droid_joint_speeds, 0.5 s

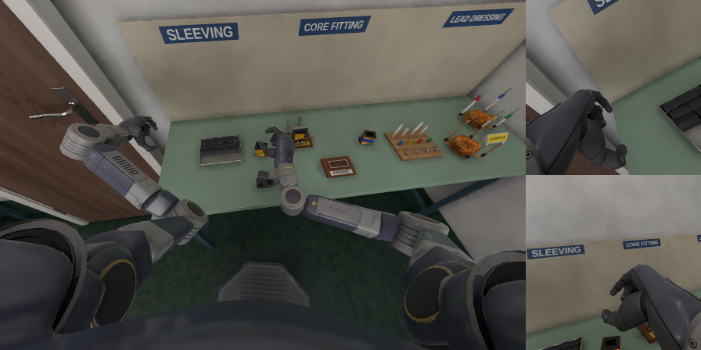R joints 37 44 -108 102 -56 -61 140, 531 26 985, 72 59 -37, 66 -41 62, 16, tips 15 25 125, 15 68 125, 7 44 74, -10 40 66, -21 39 60. L joints 10 36 42 92 18 -85 -35, 546 426 942, 31 -15 -94, -94 -19 -28, 42, tips 15 -8 118, 15 -85 119, 6 -44 74, -10 -40 66, -21 -39 59. Torso joints 577. Base. Head 4 57. Camera 103 6 1424, 54 4 -84, 7 -100 0

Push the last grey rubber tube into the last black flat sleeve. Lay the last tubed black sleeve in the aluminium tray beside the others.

[0.00, 0.00, 0.00, 0.00, 0.00, 0.00, 0.00, 0.83, 0.000, 0.000, 0.000, 0.000, 0.000, 0.000, 0.000, 0.000, 0.000, 0.000, 0.000, 0.000, 0.000, 0.000, 0.000, 0.00, 0.00, 0.00, 0.00, 0.00, 0.01, 0.00, 0.57, 0.000, 0.000, 0.000, 0.000, 0.000, 0.000, 0.000, 0.000, 0.000, 0.000, 0.000, 0.000, 0.000, 0.000, 0.000, 0.000, 0.000, 0.000, 0.000, 0.00, 0.00]
